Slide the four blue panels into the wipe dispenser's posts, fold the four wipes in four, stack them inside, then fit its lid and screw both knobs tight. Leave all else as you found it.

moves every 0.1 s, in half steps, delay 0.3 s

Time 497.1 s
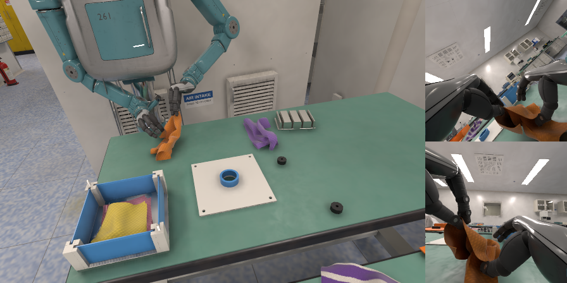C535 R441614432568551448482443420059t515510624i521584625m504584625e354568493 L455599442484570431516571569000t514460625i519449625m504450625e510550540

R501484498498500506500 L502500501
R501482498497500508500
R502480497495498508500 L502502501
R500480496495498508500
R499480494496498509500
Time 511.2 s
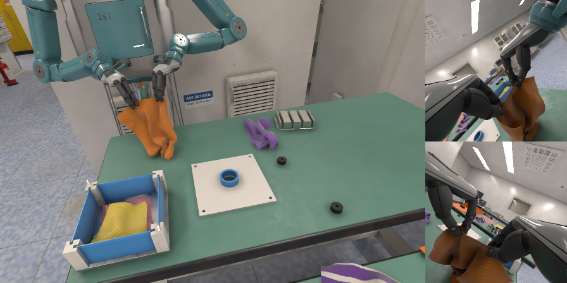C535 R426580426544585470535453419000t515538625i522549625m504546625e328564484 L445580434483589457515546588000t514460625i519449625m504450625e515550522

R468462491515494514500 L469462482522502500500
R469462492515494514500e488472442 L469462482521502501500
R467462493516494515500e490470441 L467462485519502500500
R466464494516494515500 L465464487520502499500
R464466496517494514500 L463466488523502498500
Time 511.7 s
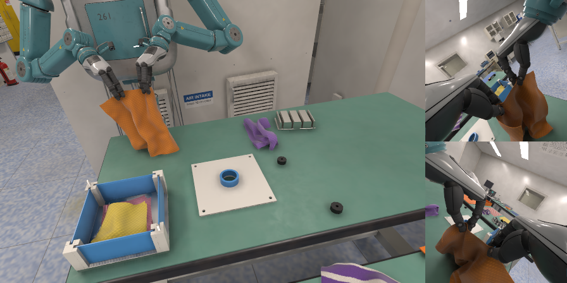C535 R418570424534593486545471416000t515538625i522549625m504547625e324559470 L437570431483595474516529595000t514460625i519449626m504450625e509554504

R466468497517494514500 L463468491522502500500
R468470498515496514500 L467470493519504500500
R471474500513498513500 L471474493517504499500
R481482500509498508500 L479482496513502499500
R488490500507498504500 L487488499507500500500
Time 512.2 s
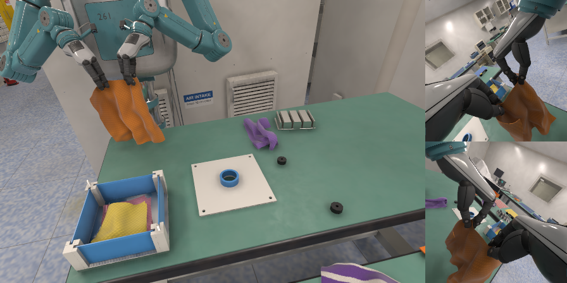C535 R408561423522598502552490416000t515539624i522549625m504547625e322552457 L428561428483598493518510598000t514460625i519448626m504450625e496555484

R493494500 L493494500504500500500
L498498499
hold
hold
hold
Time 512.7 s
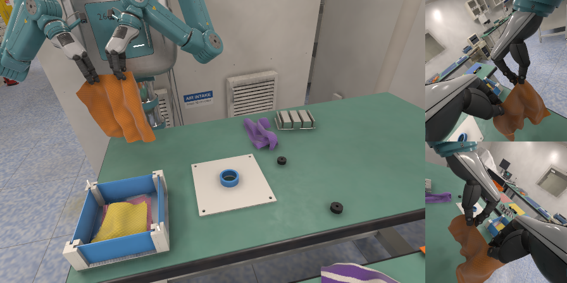C535 R403557424515598509554500416000t515539624i522550625m504547625e322548452 L423556428483598503520500598000t514460625i519448626m504450625e488553476

hold
hold
hold
hold
hold
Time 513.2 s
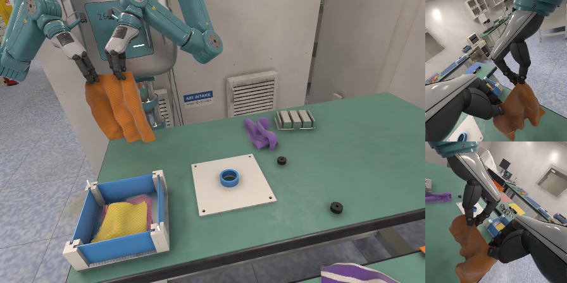C535 R403557424515598509554500416000t515539624i522550625m504547625e322548452 L423556428483598503520500598000t514460625i519448626m504450625e488553476

hold
hold
hold
hold
hold
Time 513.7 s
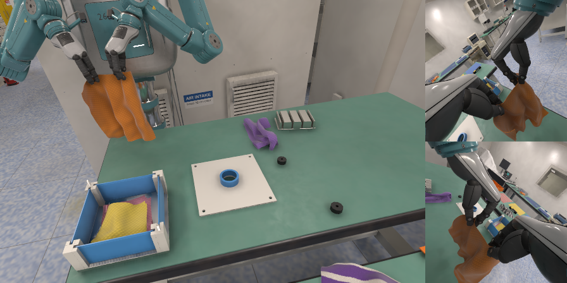C535 R403557424515598509554500416000t515539624i522550625m504547625e322548452 L423556428483598503520500598000t514460625i519448626m504450625e488553476

hold
hold
hold
hold
hold
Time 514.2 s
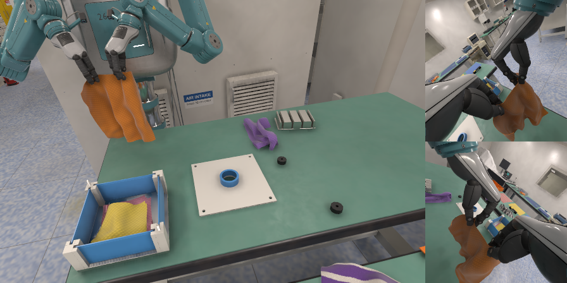C535 R403557424515598509554500416000t515539624i522550625m504547625e322548452 L423556428483598503520500598000t514460625i519448626m504450625e488553476

hold
hold
hold
hold
hold
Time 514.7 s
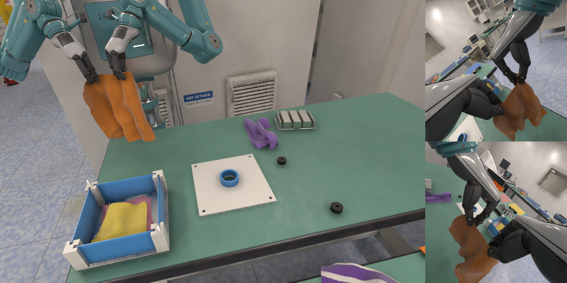C535 R403557424515598509554500416000t515539624i522550625m504547625e322548452 L423556428483598503520500598000t514460625i519448626m504450625e488553476

hold
hold
hold
R501502491 L501500491
R502502482 L502502482
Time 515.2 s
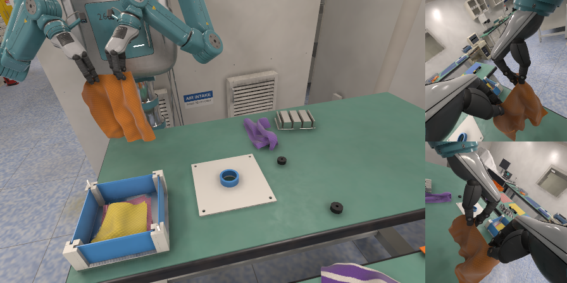C535 R403557424515598509554500416000t515539624i522550625m504547625e322548452 L423556428483598503520500598000t514460625i519448626m504450625e488553476

R505502467 L503502469
R507502457 L507502457
R508502443 L508502443499500502500
R510502437 L511504436
R509504434501500498500 L511506436
R508504436 L510504437
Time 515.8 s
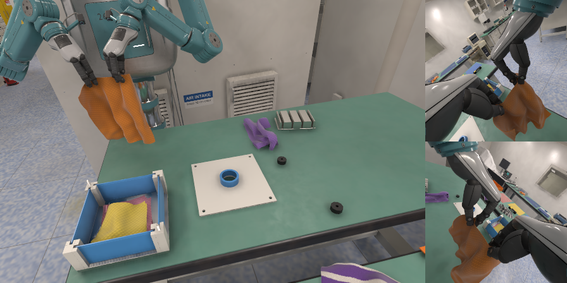C535 R404557418515598509554500416000t515539624i522550625m504547625e323547450 L423557422483598504520500598000t514460625i519448626m504450625e488552474

R508504441 L508504441499500502500
R507504445 L507504445
R507504449 L507506449
R508504451 L508506451e506476476
R505506451 L508506451e516468472
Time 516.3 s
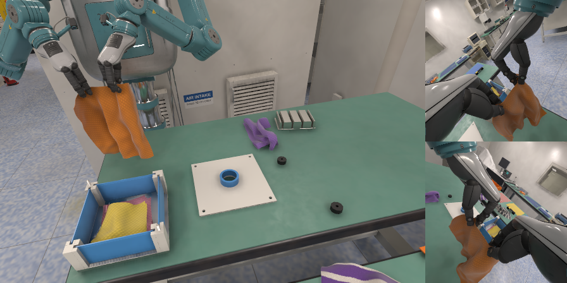C535 R406558401516598511555500416000t515539624i522550625m504547625e327544444 L426558405482598503520500598000t514460625i519448626m504450625e487548468

R507508452 L508506451e508472477
R507508457 L507506457
R505510463 L505510463
R502514471497502501500 L504514472497498501500
R503518481496502500500 L503520481496498500500
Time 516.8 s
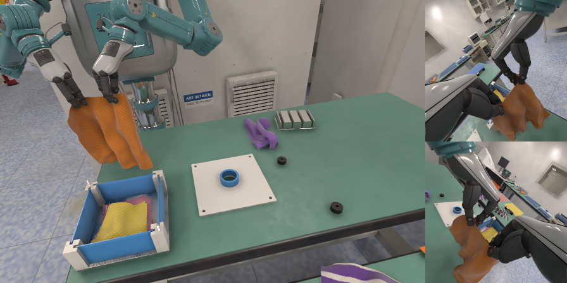C535 R408560388516598511555500416000t515539624i522550625m504547625e331542440 L428560391482598503520500598000t514460625i519448626m504450625e488541462

R502522494493500500500 L502522494494500498500
R498524506493500500500 L498522506494500498500
R497522515494502498500 L497522515494498498500
R496522521494502498500 L496522521491498499500
R494520527492502497500 L496522528
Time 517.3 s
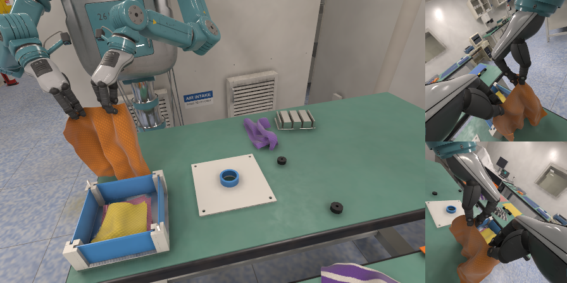C535 R409564381516598508554498416000t515539624i522550625m504547625e334542439 L429564385482598501519503598000t514460625i519448626m504450625e487541461

R493522533492500497500 L494524532494500498500e503530533
R493524533492500497500 L493524533493498500500e500532536
R493526533494502498500 L494526534493498500500e504530538
R493526536494502498500 L493528536493500500500
R492528538495500497500 L493528536493500500500
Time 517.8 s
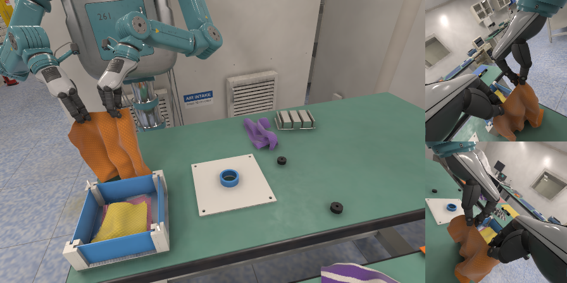C535 R408570387517598501553492416000t515539624i522550625m504547625e329547446 L428570391483598495518509598000t514460625i519448626m504450625e488547468

R493530536493500496500 L493528536491498499500
R492530535492500497500 L493530536491498499500
R492532538492502497500 L492532538491500499500
R492532538492502497500 L495534537491500499500
R492534538489500498500 L495534537491498499500
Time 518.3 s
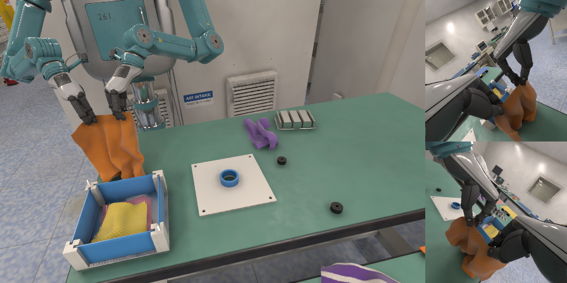C535 R406577396520598495552485416000t515539624i522549625m504547625e323552456 L426577400483598487517516597000t514460625i519448626m504450625e489554478

R493534536489500498500 L492534538491498499500
R492534538491502496500 L492536538491498499500
R492534538491502496500 L493536536491500499500
R492534538489500498500 L493534536489500498500
R492536538489500498500 L493534536489498498500
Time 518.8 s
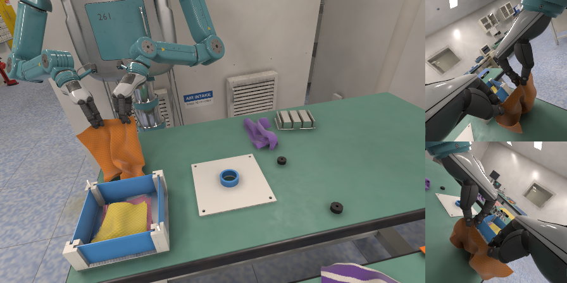C535 R404585405522597486551477417000t515539624i522549625m504547625e319556468 L424585409484596479516524596000t514460625i519448626m504450625e490560490

R492534538492502497500 L494534539488498500500e500510548
R493530536492502497500 L494530539490500501500e501506546
R493526536491500496500 L494526539491500499500e497506546
R492524538491500496500 L492524538491498499500
R492522538492502497500 L492522538491498499500
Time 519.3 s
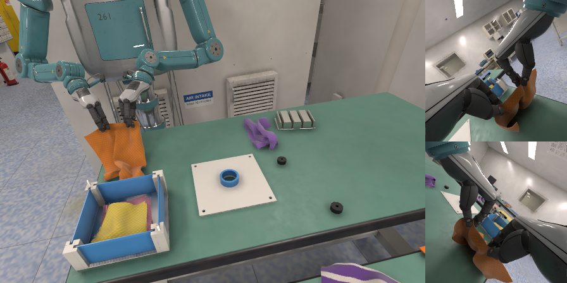C535 R402594415524594478549468419000t515539624i522549625m504547625e316559483 L422594419485594470515533593000t514460625i519448626m504450625e490563503

R493518536492502497500 L493518536491500499500
R494514534492500497500 L494514534493500500500
R494510534e496494540 L494510534494500501500
R493504533498500499500e494492534 L494506532
R494502532498500499500e494492532 L495504530
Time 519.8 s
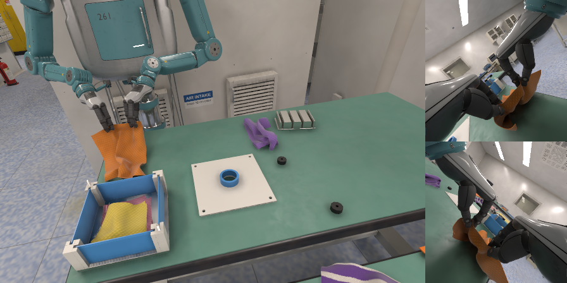C535 R400600425527592470547461421000t515539624i522549625m504547625e315560498 L420600428486591462515540590000t514460625i519449626m504450625e488565515

R494502527 L494502527
R495500523 L496500524
R496500517 L496500517
R498500511 L498500511
R500500504
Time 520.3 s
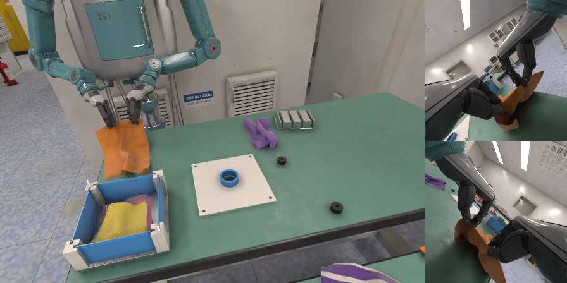C535 R399602433528590468547458422000t515539625i522549625m504547625e314558507 L419602437485590460515542589000t514460625i519449626m504450625e488565523

hold
hold
hold
hold
hold
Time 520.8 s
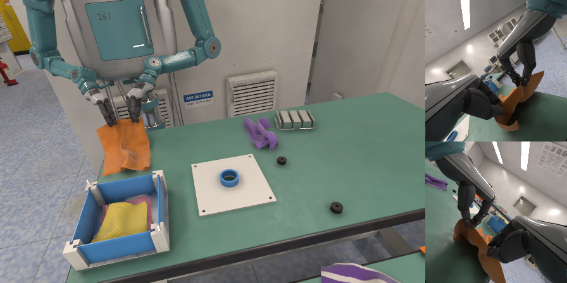C535 R398602436528590468547458422000t515539625i522549625m504547625e314557510 L418602439485590460515542589000t514460625i519449626m504450625e487564525

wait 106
R500496496502500501500 L499496497
R503492492 L502492494503500499500
R504484486503500502500 L503484485504500500500
R504478479506500502500 L505478477507500500500
R507470471508500503500 L505470470509500501500
R506466468509498504500 L505466470510500499500
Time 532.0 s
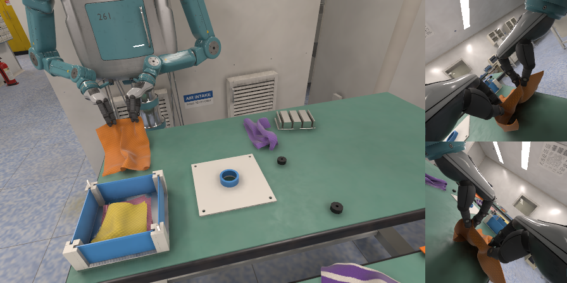C535 R399601435527591469547459422000t515539624i522549625m504547625e313557508 L419600438486591461515541590000t514460625i519449626m504450625e487564525

R507460471512498503500 L506462473512500500500e507498452
R505456477512498503500 L504458476513502501500
R503452481512500503500 L503452481513502501500
R504450483514498504500 L504448483514502500500
R503448485516498505500 L501448487516502501500
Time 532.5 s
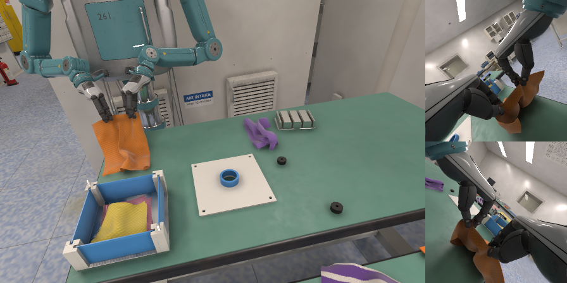C535 R400592428525594477549467419000t515539624i522549625m504547625e312558495 L420592432485594469515533593000t514460625i519449626m504450625e489565515

R501448487516498505500 L501448487516502501500
R502448489514498504500 L502450489515502503500
R502448494514498504500 L500448493515502503500
R501450498514498504500 L499450497514502500500
R502452501514498504500 L499452502514502500500
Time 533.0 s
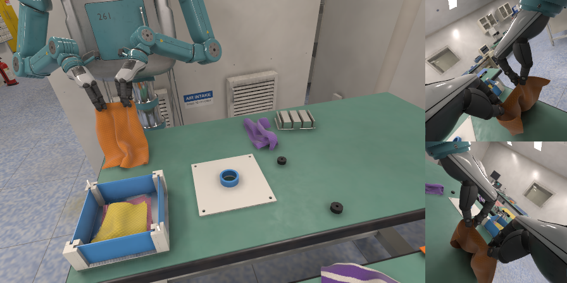C535 R401579424521597490551480416000t515539624i522549625m504547625e314558481 L420579428484597482517520597000t514460625i519449626m504450625e487564503

R501454503514498504500 L500454504513502501500e487488454
R500454504514498504500 L500454504513502501500e496482447
R498458506512498503500 L498458506513502501500e503476444
R497464508511498502500 L497464508512502500500e507474449
R497476512508498503500 L498476511509502501500e509480463
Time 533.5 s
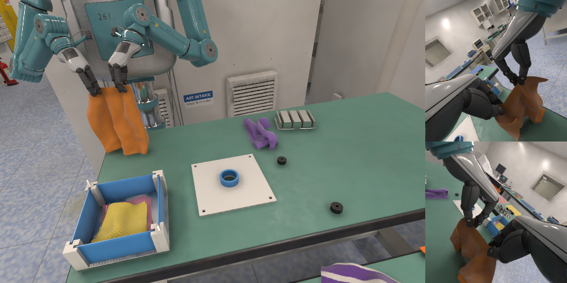C535 R401566425518598502553492415000t515539624i522549625m504547625e319557468 L420566429482598495518508598000t514460625i519448626m504450625e483562491

R497488515506498502500 L497488515506500502500e509488479
R499498516 L496498517
R497502515502500501500 L496502517
R497504512 L497504512
R499504509 L497504508
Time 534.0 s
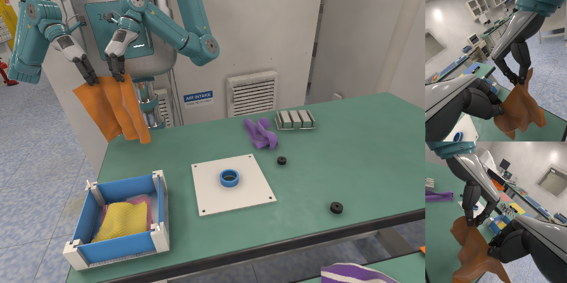C535 R400559428516598510554500416000t515539624i522550625m504547625e323555461 L420559432481598503519501598000t514460625i519448626m504450625e485557480

R500502504
hold
L500500500
hold
hold
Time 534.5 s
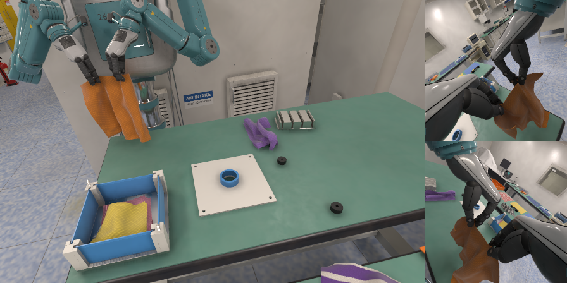C535 R400560430516598510554500416000t515539624i522550625m504547625e323556463 L419560434481598503519500598000t514460625i519448626m504450625e485557481

hold
hold
hold
hold
hold
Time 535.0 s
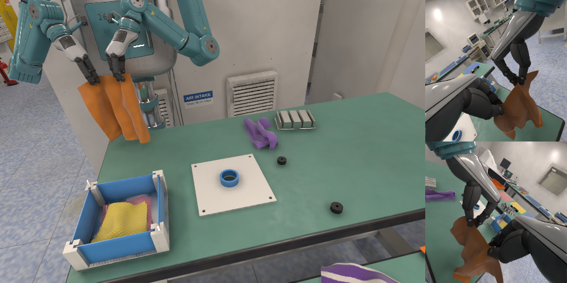C535 R400560430516598510554500416000t515539624i522550625m504547625e323556463 L419560434481598503519500598000t514460625i519448626m504450625e485557481

hold
hold
hold
hold
hold
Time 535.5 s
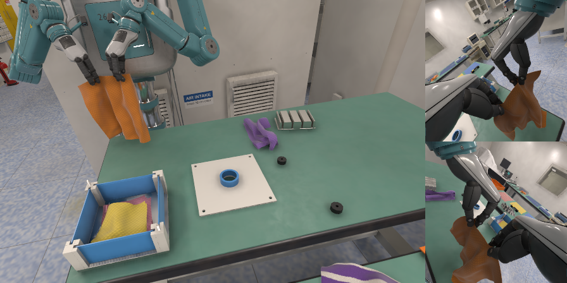C535 R400560430516598510554500416000t515539624i522550625m504547625e323556463 L419560434481598503519500598000t514460625i519448626m504450625e485557481

hold
hold
hold
hold
hold
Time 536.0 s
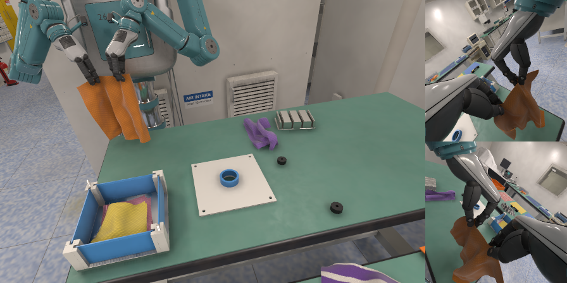C535 R400560430516598510554500416000t515539624i522550625m504547625e323556463 L419560434481598503519500598000t514460625i519448626m504450625e485557481

hold
hold
hold
hold
hold
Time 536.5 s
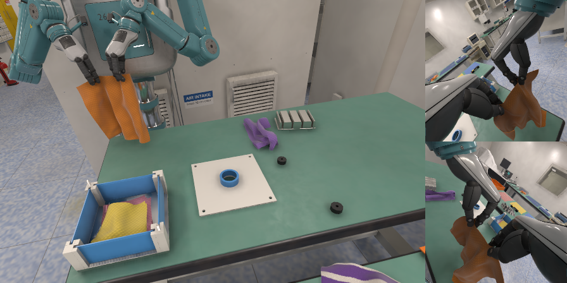C535 R400560430516598510554500416000t515539624i522550625m504547625e323556463 L419560434481598503519500598000t514460625i519448626m504450625e485557481

hold
hold
hold
hold
hold
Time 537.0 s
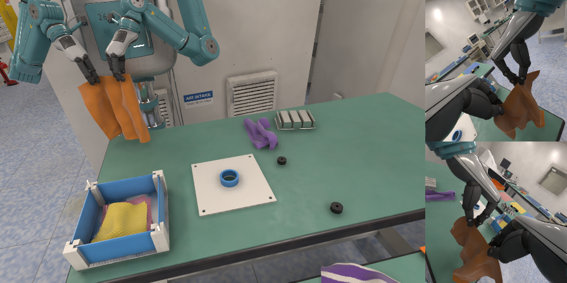C535 R400560430516598510554500416000t515539624i522550625m504547625e323556463 L419560434481598503519500598000t514460625i519448626m504450625e485557481

hold
hold
hold
hold
hold
hold
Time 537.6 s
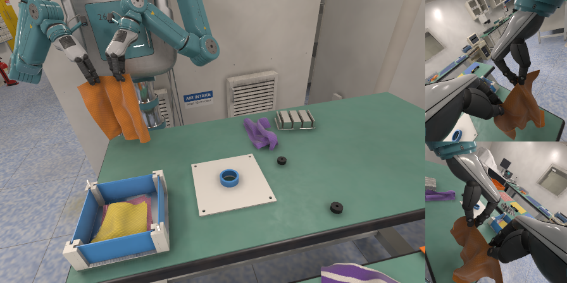C535 R400560430516598510554500416000t515539624i522550625m504547625e323556463 L419560434481598503519500598000t514460625i519448626m504450625e485557481

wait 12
R500504500 L500504500
R500508500 L500508500
R498514499 L501514498501502498500
R499518497 L502518497
R500522493 L503522495
R502522489501500498500 L504522491
R504522483 L504522483
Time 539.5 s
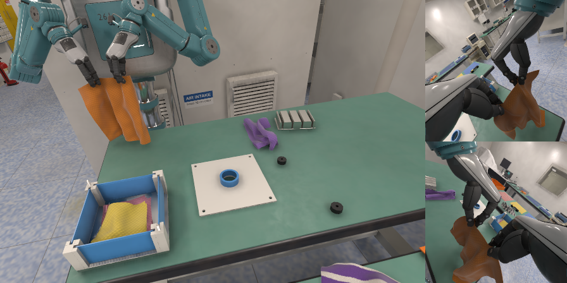C535 R400562430515598510554500416000t515539624i522550625m504547625e322556464 L419562434482598504520500598000t514460625i519448626m504450625e486558482

R502522478 L505522477
R504522472 L507522471
R506522468 L506522468
R507522467 L507524467
R507526464 L508528465
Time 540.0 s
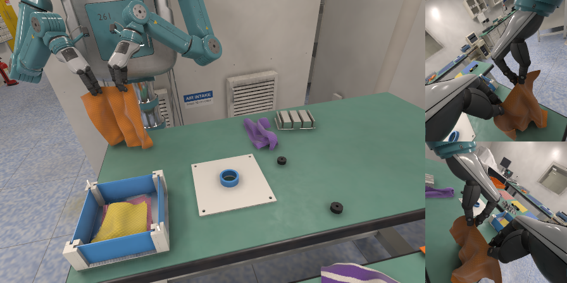C535 R400568426516598511554500416000t515539624i522550625m504547625e321556466 L420568430482598504520500598000t514460625i519448626m504450625e488558484

R507530464 L508530462
R508532462 L508532462
R506532461 L508532462
R506534461 L508534462
R508536462 L506536461
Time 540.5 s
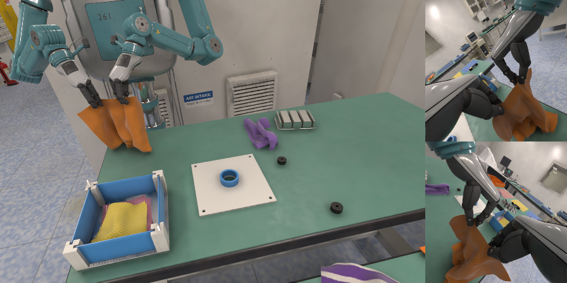C535 R402575417516598511554501416000t515539624i522550625m504547625e322556464 L422575420482598504520500598000t514460625i519448626m504450625e489557483

R508536462 L508538462
R506536461 L508538462
R506538461 L508538462
R508540462 L508538462
R508538462 L508538462
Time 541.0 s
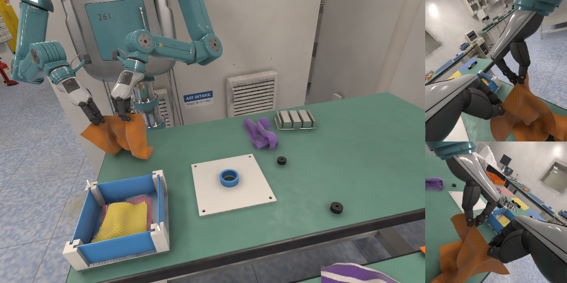C535 R404584406516598511554501416000t515539624i522550625m504547625e325557462 L424584410482598504520500598000t514460625i519448626m504450625e488557482

R506536461 L508538462500500500500
R507536464 L507536464502500501500
R506536466502500501500 L506536466
R506534466 L507534467502500501500
R506532468504500500500 L507534467504500500500
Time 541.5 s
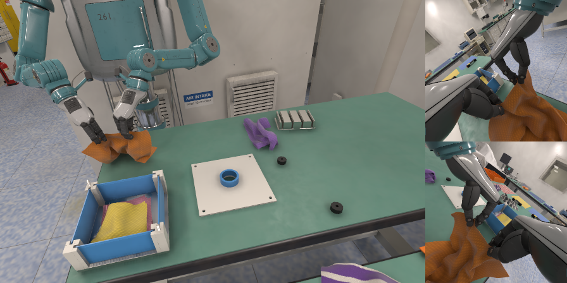C535 R406595396516598511554501416000t515539624i522550625m504547625e330556459 L426595400482598505520499598000t514460625i519448626m504450625e486556479

R506532468 L506532468
R506530468504500500500 L506530468503500499500
R505528470 L505528470504502500500
R505522470503500502500 L505524470504502500500
R504520472503498502500 L506520473504500500500
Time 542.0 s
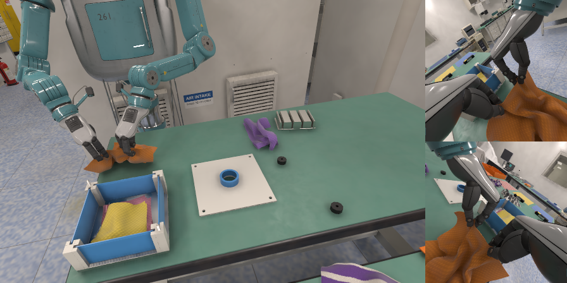C535 R408604388515598514555504416000t515539624i522550625m504547626e336555454 L427604392481598508520496598000t514460625i519448626m504450625e482553473

R506514476503498502500 L505514477503500499500
R503510481 L503510481
R503506488502500501500 L503508488503500499500
R501504491 L501504491
L500502496
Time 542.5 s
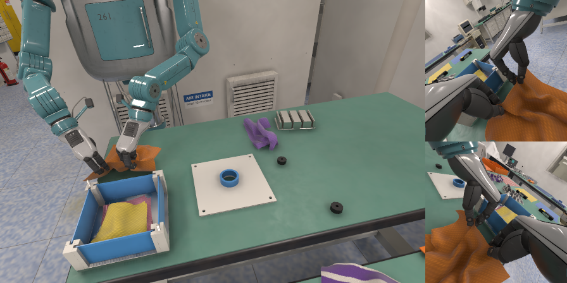C535 R409609381514597518555508417000t515539624i522550626m504547626e343552448 L429609385481598512521492597000t514460625i519448626m504450625e477549466

L501500498
R500500500
hold
hold
hold
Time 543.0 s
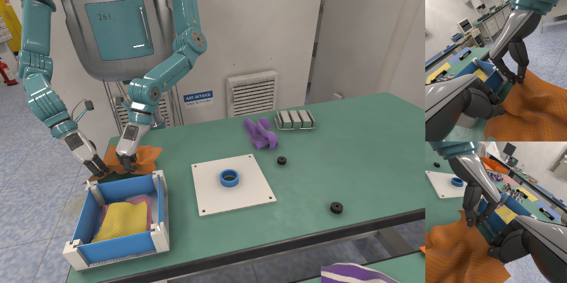C535 R409610379513597519555508417000t515539624i522550626m504547626e346551446 L429610383481597513521491597000t514460625i519448626m504450625e475547464

hold
hold
hold
hold
hold
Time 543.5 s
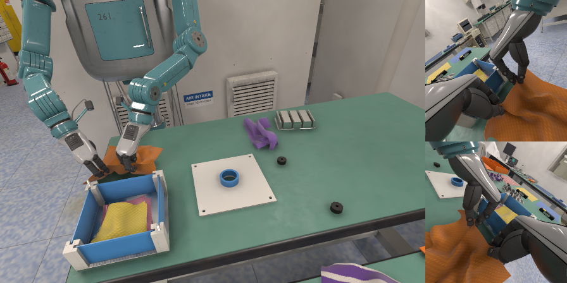C535 R409610379513597519555508417000t515539624i522550626m504547626e346551446 L429610383481597513521491597000t514460625i519448626m504450625e475547464

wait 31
R500502500 L500504500498500499500
R500506500497500501500 L500508500
R499512502494500498500 L501512503496500500500
R498516503492502497500 L501516503491500499500
R498520503492502497500 L501520503490498501500
R500522504491502496500 L501520503490498501500
R500522504492502497500 L501522503491498499500
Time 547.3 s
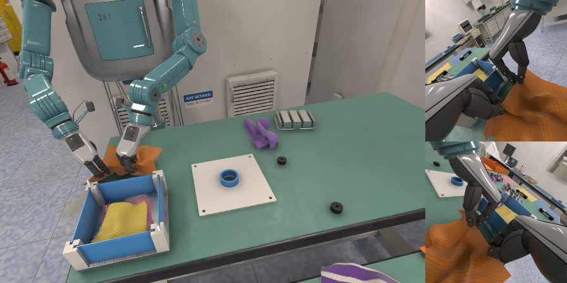C535 R409611379514598517555506417000t515539624i522550626m504547626e345551447 L429611383482598511521493597000t514460625i519448626m504450625e475548465

R498520503494502498500 L500520504491498499500
R499518502494500498500 L500518504
R500518504494500498500 L501518503496500500500
R501516503 L499514502496500500500
R499512502496502500500 L501512503496498500500
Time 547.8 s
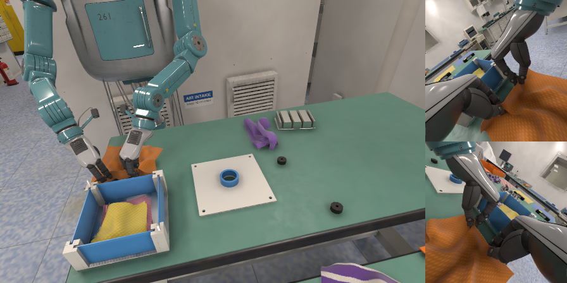C535 R409616380516598510554499416000t515539624i522550625m504547626e345554451 L429617383482598502520501598000t514460625i519448626m504450625e474551469

R499508502 L501510503
R499506502498500499500 L499508502498500499500
hold
hold
hold
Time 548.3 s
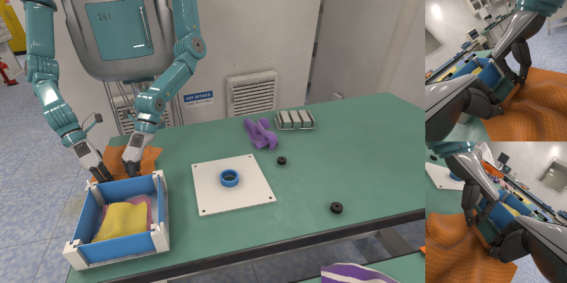C535 R409620380517598505553496415000t515539624i522550625m504547625e345555453 L429620384482598499519505598000t514460625i519448626m504450625e473553470

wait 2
R499500502t502518493i498489495m500495497
R498500503t501509497i499497498m500502499
R497500505t500497499i499507499m500512500
R497500505t500492500i499511500m500516501
R497500505t500490501i499510500m500513500
R497500505t500493501m500506500
